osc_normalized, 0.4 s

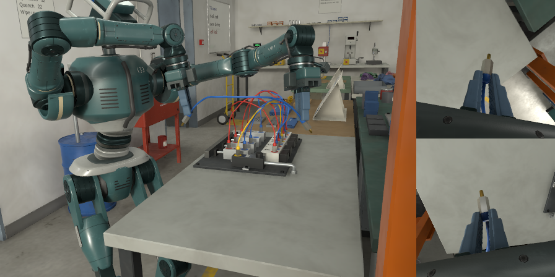R 390 56 287, 11 15 -98, -62 78 5, 11. L 648 242 275, 18 -14 -97, 90 -38 22, 11. Base. Camera 1207 -532 469, -75 61 -26, 63 77 -3

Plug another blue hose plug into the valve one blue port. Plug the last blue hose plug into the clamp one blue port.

[0.224, 0.516, 0.224, 0.387, -0.522, 0.087, 1.00, -0.293, 0.258, 0.118, -0.558, 0.322, 0.327, 1.00, 0.000, 0.000, 0.000]
